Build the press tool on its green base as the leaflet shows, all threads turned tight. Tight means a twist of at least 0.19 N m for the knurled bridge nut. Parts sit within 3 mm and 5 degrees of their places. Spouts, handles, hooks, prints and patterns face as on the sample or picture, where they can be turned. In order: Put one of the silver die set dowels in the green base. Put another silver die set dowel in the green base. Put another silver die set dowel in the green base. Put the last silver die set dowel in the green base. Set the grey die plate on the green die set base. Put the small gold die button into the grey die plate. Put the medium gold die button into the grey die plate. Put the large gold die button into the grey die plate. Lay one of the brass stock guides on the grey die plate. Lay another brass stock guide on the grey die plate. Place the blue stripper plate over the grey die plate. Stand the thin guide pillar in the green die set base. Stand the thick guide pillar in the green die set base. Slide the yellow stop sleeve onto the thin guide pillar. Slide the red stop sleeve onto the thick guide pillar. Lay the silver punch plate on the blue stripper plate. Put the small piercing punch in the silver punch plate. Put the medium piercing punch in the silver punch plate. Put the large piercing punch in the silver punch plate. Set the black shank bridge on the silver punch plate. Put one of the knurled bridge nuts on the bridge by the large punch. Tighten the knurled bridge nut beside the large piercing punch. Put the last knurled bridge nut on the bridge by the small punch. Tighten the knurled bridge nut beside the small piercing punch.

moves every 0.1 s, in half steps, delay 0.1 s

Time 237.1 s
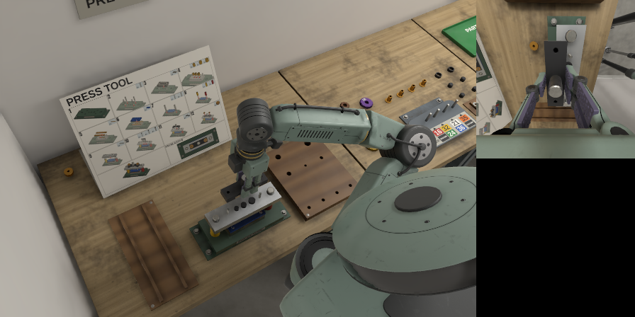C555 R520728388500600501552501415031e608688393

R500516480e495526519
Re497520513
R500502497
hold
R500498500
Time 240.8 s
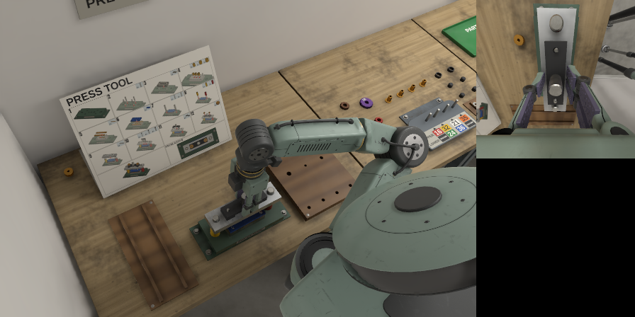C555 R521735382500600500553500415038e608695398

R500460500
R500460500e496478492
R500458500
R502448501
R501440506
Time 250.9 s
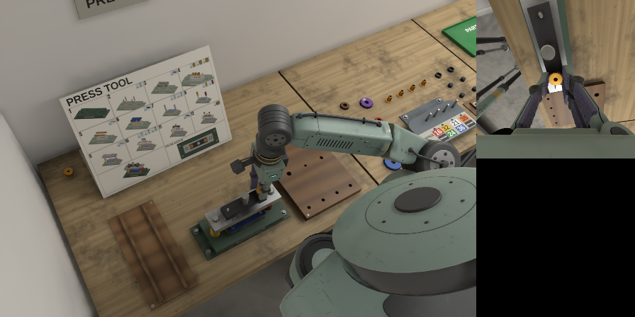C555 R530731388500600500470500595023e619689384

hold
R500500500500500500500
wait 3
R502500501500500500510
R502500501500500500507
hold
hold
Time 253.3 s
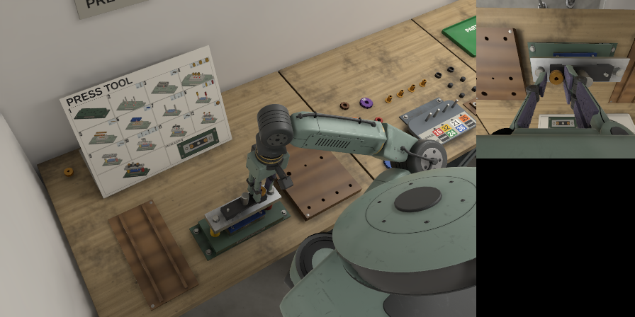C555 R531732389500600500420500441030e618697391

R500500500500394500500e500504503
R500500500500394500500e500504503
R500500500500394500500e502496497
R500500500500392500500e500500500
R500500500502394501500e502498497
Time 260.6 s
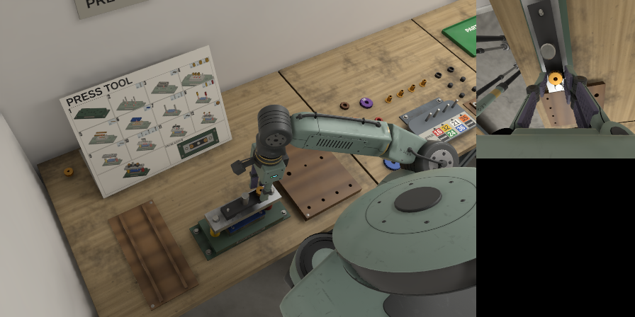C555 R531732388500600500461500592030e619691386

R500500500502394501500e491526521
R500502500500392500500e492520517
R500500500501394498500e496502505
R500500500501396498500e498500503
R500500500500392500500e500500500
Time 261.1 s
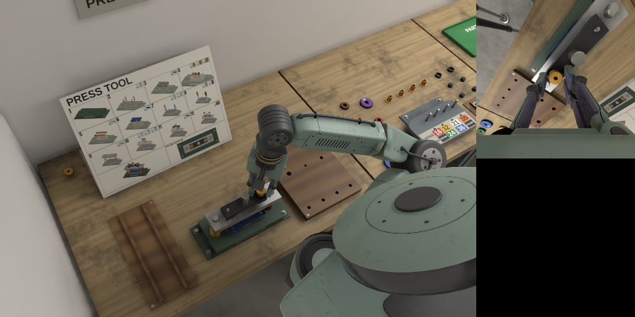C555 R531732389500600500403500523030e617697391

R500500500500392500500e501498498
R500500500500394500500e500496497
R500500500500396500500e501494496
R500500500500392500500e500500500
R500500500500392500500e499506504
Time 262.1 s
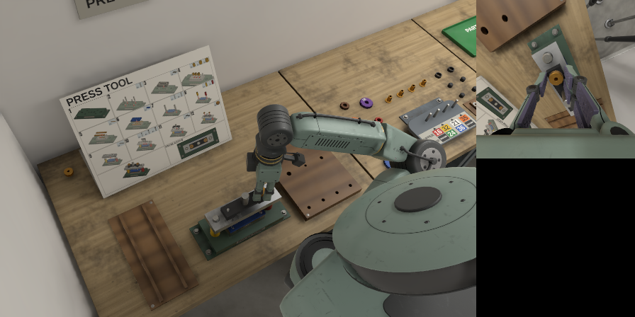C555 R531732389500600500515500401030e617697391

R500500500500396500500e501498498
R500500500500394500500e499502502
R500500500502394501500e500502500
R500500500502392501500e501498498
R500500500500394500500e501498498
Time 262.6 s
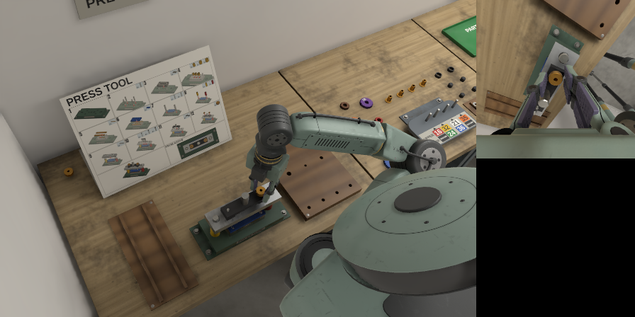C555 R531732389500600500585500448030e617697391

R500500500500394500500e498504503
R500500500500394500500e499502502
R500500500500392500500e499502502
R500500500500394500500e499502502
R500500500500396500500e499502502
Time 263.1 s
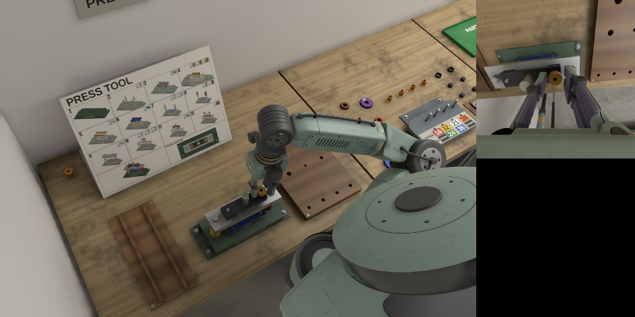C555 R531732389500600500591500541030e617697391

R500500500500426500500e502496497
R500500500
hold
R500500500500500500500
R500500500500500500489
hold
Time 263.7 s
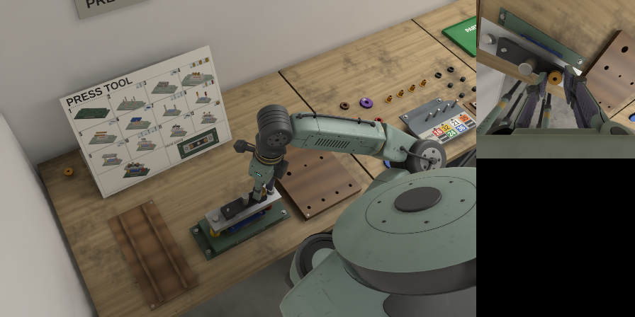C555 R531732389500600500551500586030e617697391

hold
hold
hold
hold
R502500501500500500495
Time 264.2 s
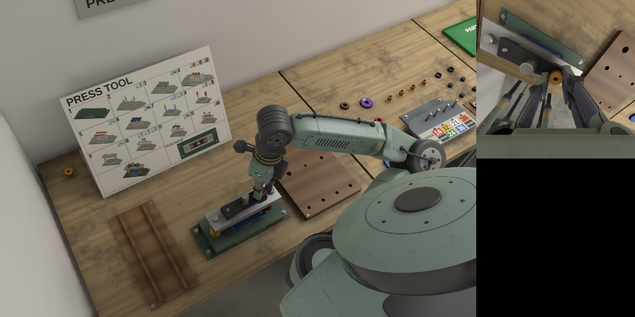C555 R531732388500600500551500586023e617697391

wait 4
R502500501500544500500e510470475
R502500501500588500500
R502500501500606500500e509460466
R502500501500606500500e503486487
R502500501500606500500e497500500
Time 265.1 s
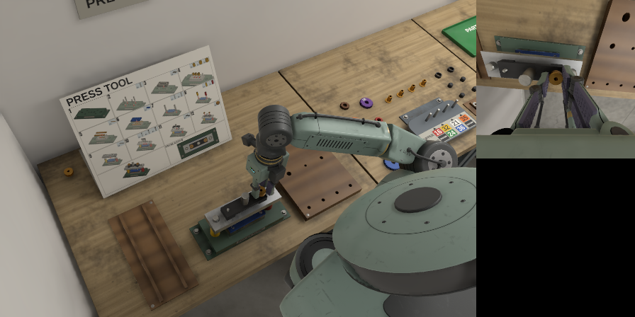C555 R531732388499600500586501552023e619691385

R502500501500608500500e497500500
R502500501500608500500e498502503
R502500501498608499500e498496499
R502500501498610499500e498498499
R502498501500606500500e500498497
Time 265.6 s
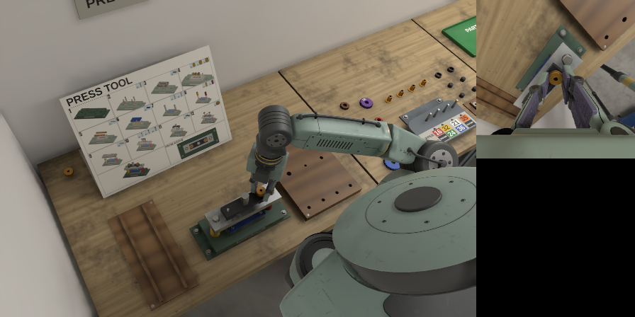C555 R531732388499600500591500458023e619690385

R502498501501608498500e500500500
R502498501500606500500e498502503
R502498501500608500500e499500502
R502498501498606499500e498500503
R500498500498608499500e500496497
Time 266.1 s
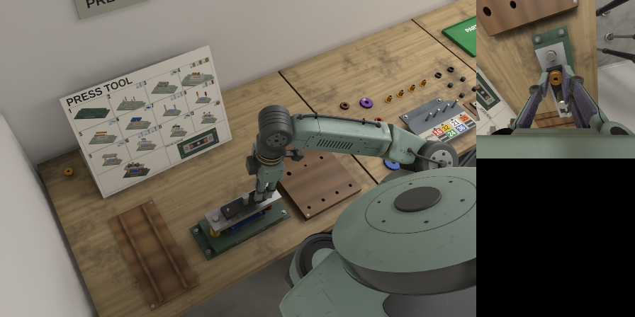C555 R531732389499600500517500402023e619691385

R500498500500608500500e498498499
R500498500500608500500e501498498
R502498501500608500500e500500500
R502498501500610500500e500504503
R502498501500606500500e500500500
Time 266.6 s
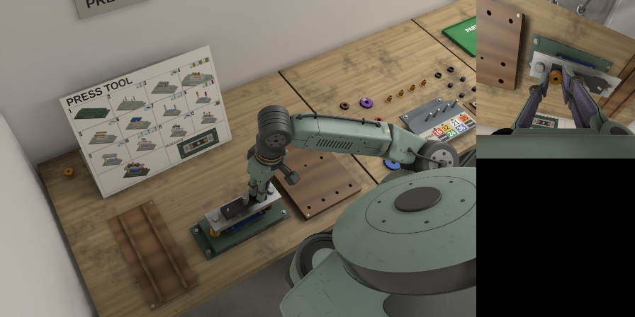C555 R531732388500600500427500431023e619690385

R499498502500606500500e500502503
R499498502500606500500e501498498
R500498503500606500500e501498498
R502498501502608501500e502500497
R502498501502608501500e503502500
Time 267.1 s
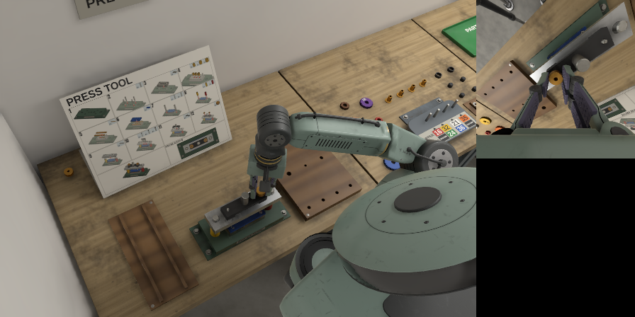C555 R531732388501600500402501520023e619690385

R500498503500606500500e502502501
R500498503500606500500e502494494
R500498503502600501500e501500498
R502498501502564501500e500506503
R500498503500524500500
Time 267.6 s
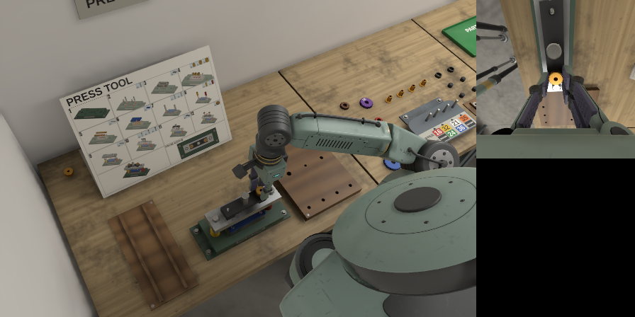C555 R531732388500600500461500592023e619690385

hold
hold
R502498501502500501510
R502498501502500501507
hold
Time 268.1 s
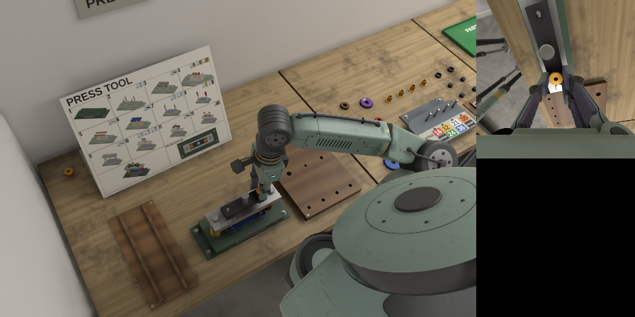C555 R531732388500600499471500596024e619690385

hold
R500500500501492498500
R500500500501456498500e494510511
R500500500500416500500e493526522
R500500500500398500500e490540533
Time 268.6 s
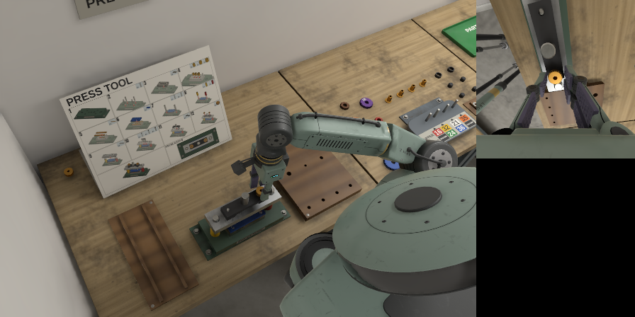C555 R531732389500600500459500591030e619691386

R500500500500392500500e490530525
R500502500500392500500e495512509
R500500500500394500500e500496497
R500500500500396500500e498498499
R500500500500394500500e495506506
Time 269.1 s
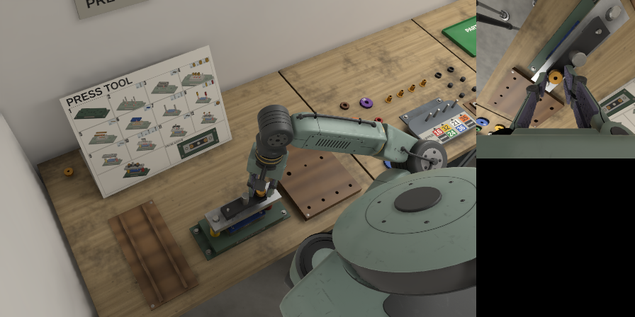C555 R531732389500600500402500519030e618697390

R500500500500392500500e498504503
R500500500500394500500e499500502
R500500500500392500500e500498500
R500500500500392500500e500494497
R500500500500392500500e501498498
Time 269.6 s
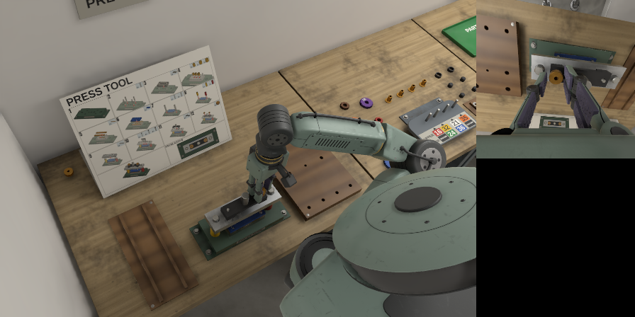C555 R531732389500600500429499430030e617697391

R500500500502392501500e501496496
R500500500502394501500e500502500
R500500500500394500500e500500500
R500500500500396500500e500500500
R500500500500394500500e500498500
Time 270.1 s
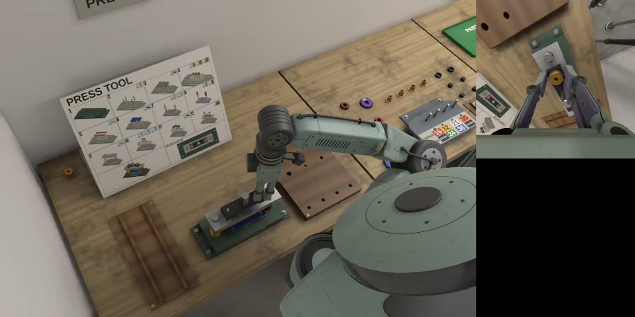C555 R531732389500600500519500402030e617697391

R500500500500394500500e501496498
R500500500500394500500e501498498
R500500500502392501500e496508505
R500500500502394501500e498504503
R500500500500392500500e499502502
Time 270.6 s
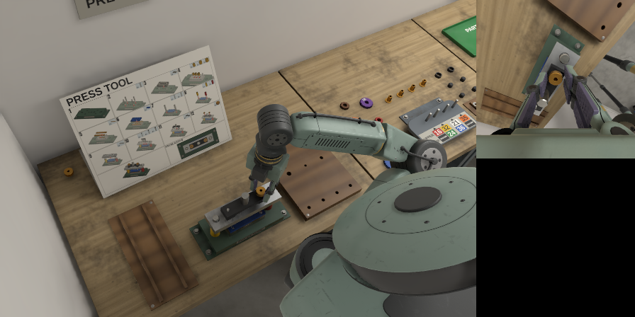C555 R531732389500600500592500460030e617697391

R500500500500396500500e500500500
R500500500500392500500e501494496
R500500500500392500500e501496498
R500500500500392500500e502496497
R500500500500402500500e499506504
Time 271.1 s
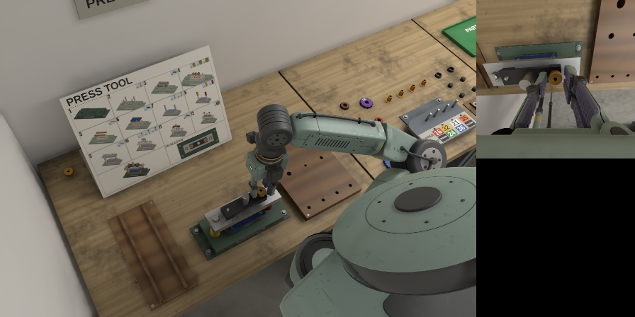C555 R531732389500600500584500554030e617697391

R500500500500436500500
R500500500
R500500500502496501500
hold
R500500500500500500500
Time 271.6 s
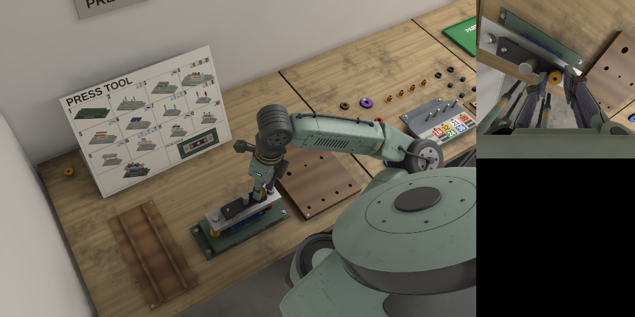C555 R531732389500600500550500587030e617699392

R500500500500500500489
hold
hold
hold
hold
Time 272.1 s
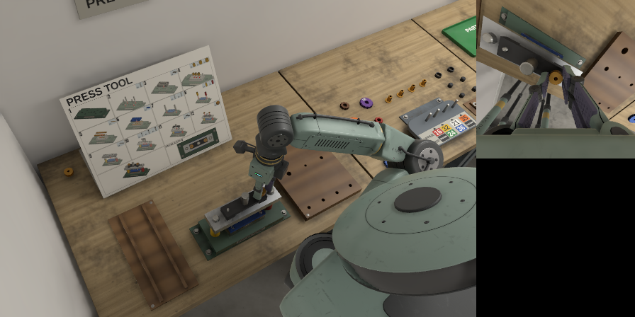C555 R531732388499600500550500587024e617699392

hold
R500500503500502500495
hold
hold
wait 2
R502500501500542500500e508466473
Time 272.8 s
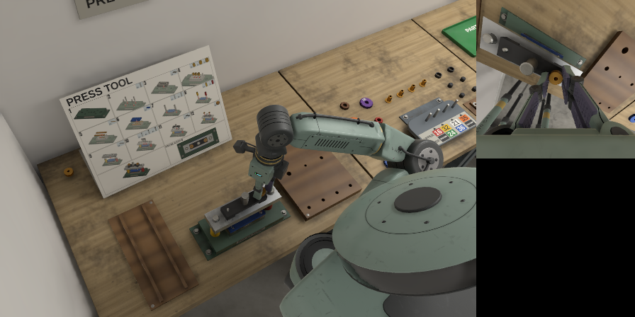C555 R531732388499600500550500587023e617699392

R502500501500586500500
R502500501500606500500e512454461
R502500501498606499500e505476481
R500500503498608499500e500494497
R502500501501606498500e500496497
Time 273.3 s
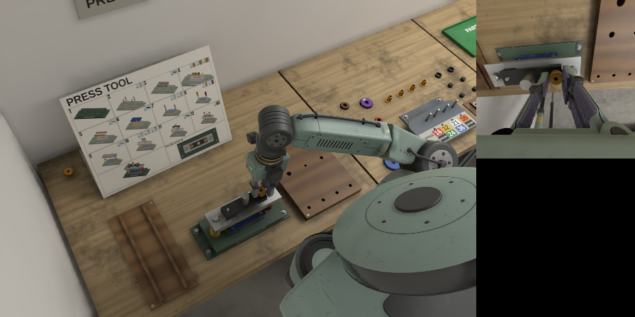C555 R531732388499600500594501535023e619691385

R502500501501606498500e500498500
R502500501500606500500e498498499
R502500501498608499500e500498500
R502500501498610499500e498502503
R502500501500608500500e500502500
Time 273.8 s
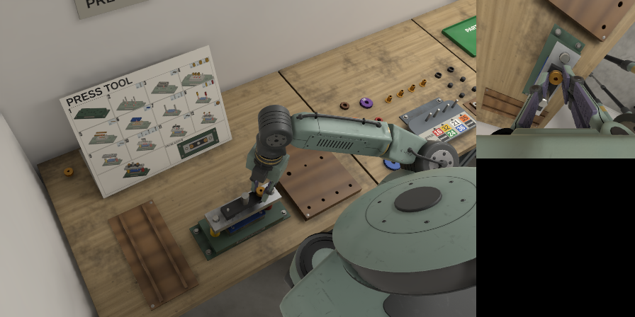C555 R531732389499600500582500443023e619690385

R502500501500604500500e496502502
R502498501498608499500e498496499
R502498501498608499500e497498500
R500498500500606500500e498498499
R500498500500608500500e499500502
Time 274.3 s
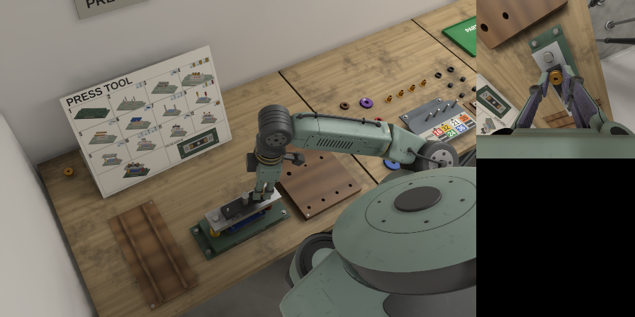C555 R531732389500600500499500400023e619690385

R500498500500606500500e498502503
R502498501500606500500e499502502
R502498501500604500500e501492493
R500498500500606500500e501494496
R500498500499606502500e500498497
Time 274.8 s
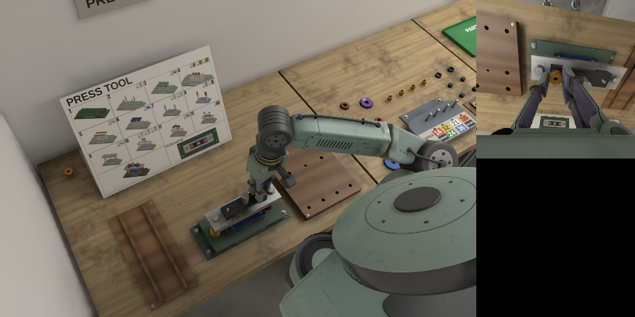C555 R531732389500600500417500445023e619690385

R500498503499604502500e500500500
R500498503500606500500e500502503
R500498503500608500500e500502500
R502498501500608500500e500506503
R502498501500606500500e502502501
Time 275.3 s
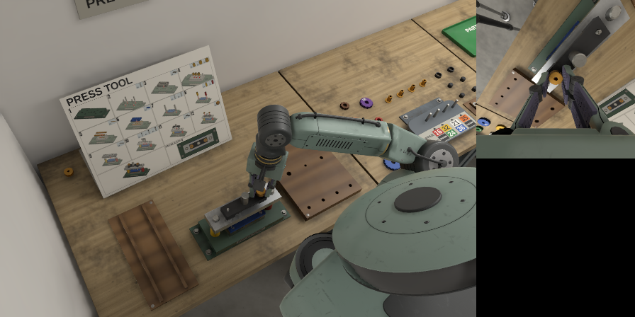C555 R531732388500600500408500538023e619690385

R502498501500604500500e500496497
R500498503501598498500e501494496
R502498501501562498500e498498499
R502498501500524500500
hold
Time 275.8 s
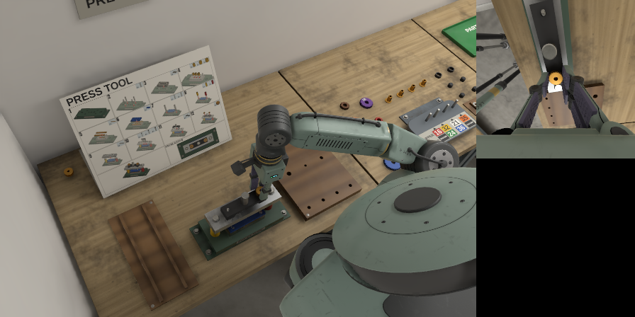C555 R531732388500600500467500594023e619690385

hold
R502498501501498498510
R502498501501498498507
hold
hold
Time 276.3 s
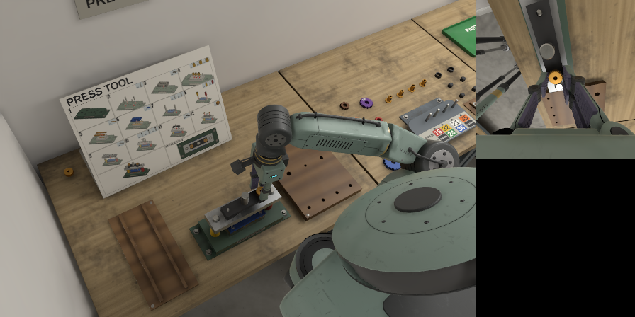C555 R531732389500600500469500595029e619690385

R500500500500492500500
R500500500500456500500
R500500500499418502500e496532525
R499502502500398500500e492536529
R500500500500396500500e491524521
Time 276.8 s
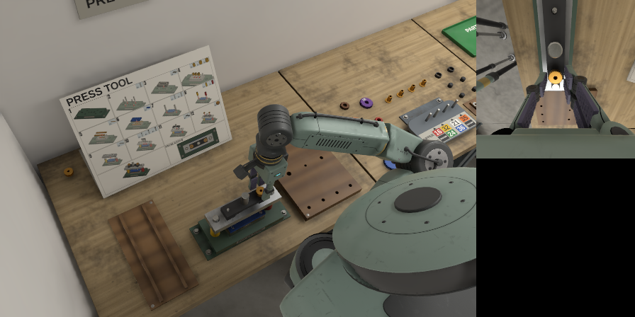C555 R531732389500600500441500581030e618694388

R498500499500392500500e496514512
R500500500500392500500e500498500
R500500500500392500500e499502502
R500500500500394500500e500500500
R500500500500394500500e500500500
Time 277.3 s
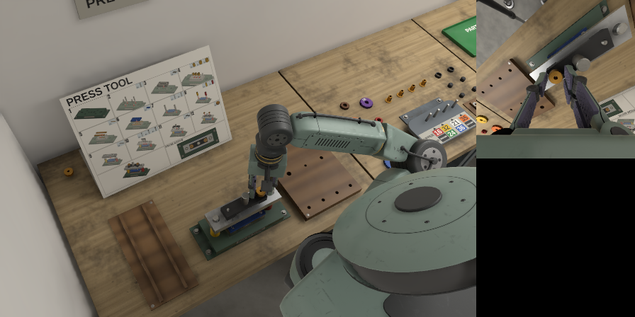C555 R531732389500600500400500498030e617697391

R500500500500396500500e500498500
R500500500500394500500e502496497
R500500500502394501500e502498497
R500500500502394501500e502498497
R500500500500394500500e499502502
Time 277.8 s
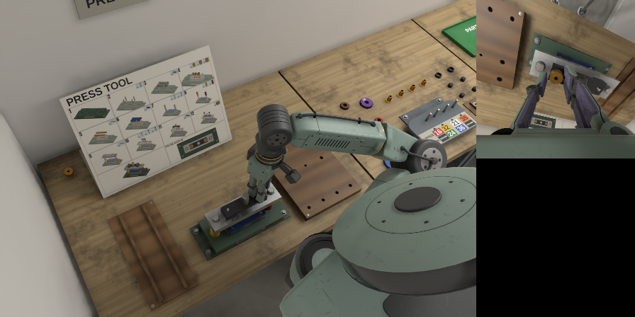C555 R531732389500600500446500416030e617697391

R500500500500394500500e496506505
R500500500500394500500e498504503
R500500500500394500500e501496498
R500500500500394500500e501496498
R500500500500392500500e502494497
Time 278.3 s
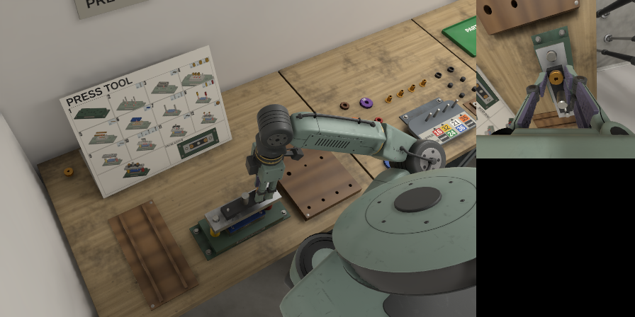C555 R531732389500600500529500404030e617697391

R500500500500394500500e499502502
R500500500502394501500e498500499
R500500500502394501500e500502500
R500500500500392500500e501498498
R500500500500392500500e500496497
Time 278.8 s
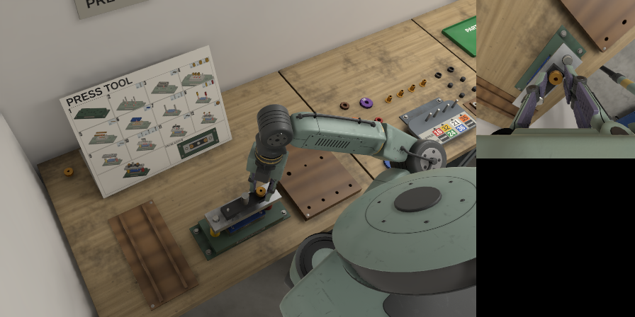C555 R531732389500600500598500479030e617697391

R500500500500396500500e501498498
R500500500500396500500e498506506
R500500500500394500500e495510509
R500500500500400500500e502502501
R500500500500436500500e504496495
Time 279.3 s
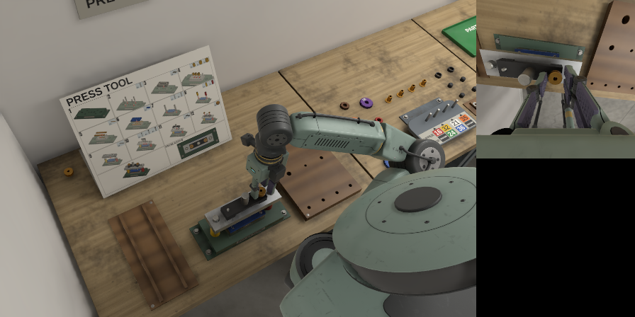C555 R531732389500600500572500569030e617698392

R500500500500476500500
hold
hold
R500500500500500500470
hold
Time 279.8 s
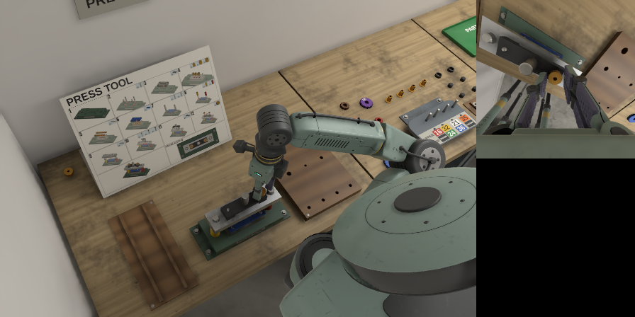C555 R531732389500600500549500587030e617697391

hold
hold
hold
hold
hold
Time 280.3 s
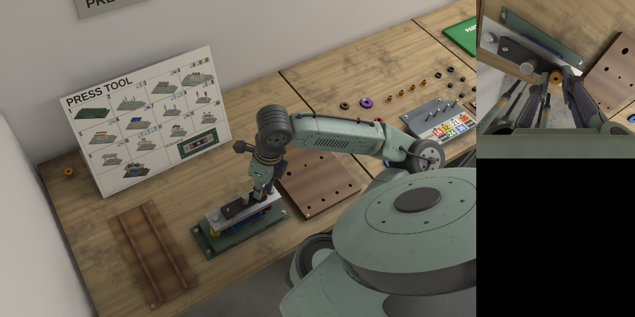C555 R531732388500600500549500587023e617698391

hold
hold
hold
R502500501500546500500e511468473
R502500501500592500500
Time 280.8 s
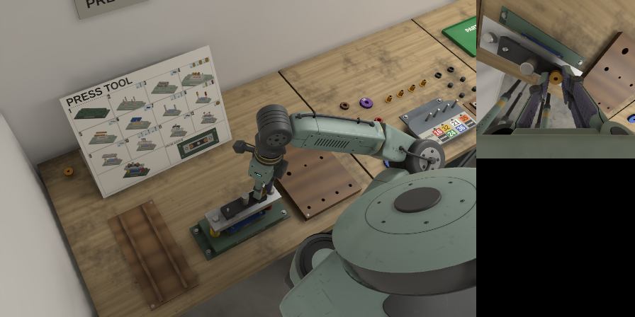C555 R531732388500600500549500587023e617698391

R502500501500610500500e511458463
R502500501500612500500e505482484
R502500501500612500500e501498498
R502500501500616500500e498504503
R502500501500612500500e498500499
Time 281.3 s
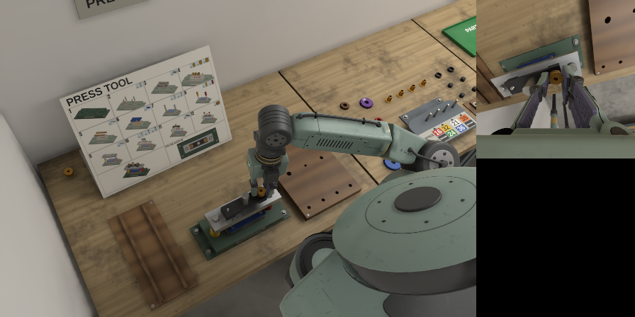C555 R531732389499600500599501512023e619690385

R502500501500610500500e500502500
R502500501500610500500e499506504
R502500501498612499500e498496499
R500500500498614499500e500494497
R500500500500614500500e499500502
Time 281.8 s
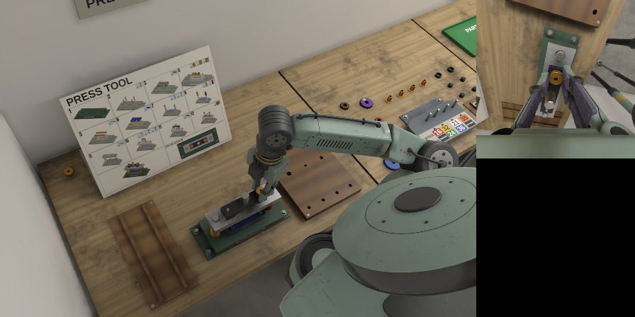C555 R531732389500600500563500422023e619690385

R500498500500610500500e500500500
R500498500500610500500e500496497
R500498500500610500500e500500500
R500498500500614500500e499504504
R499498502499610502500e500502500
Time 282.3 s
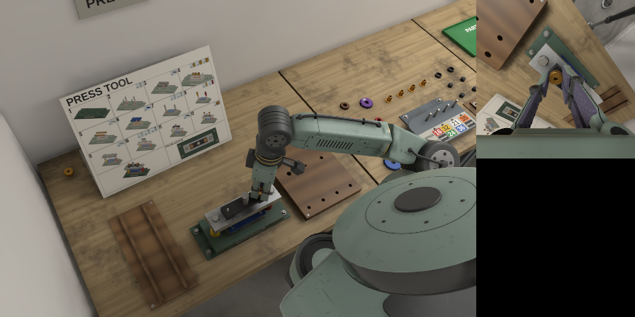C555 R531732389500600500465500406023e619690385

R499498502499610502500e500502500
R500498500500612500500e499504504
R500498500500614500500e504498498
R500498503499612502500e504498495
R500498503502612501500e502504501
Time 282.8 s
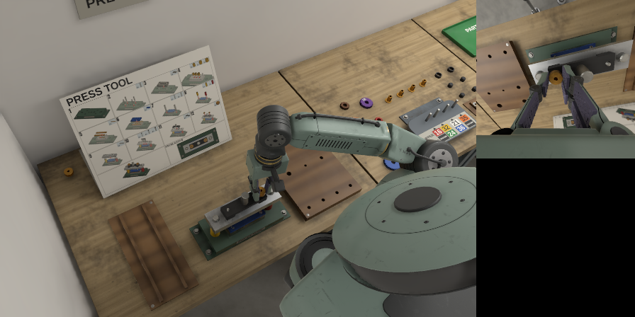C555 R531732388500600500402500480023e619690385

R500498503502614501500e501510506
R500498503502606501500e500506503
R500498503500568500500
hold
hold
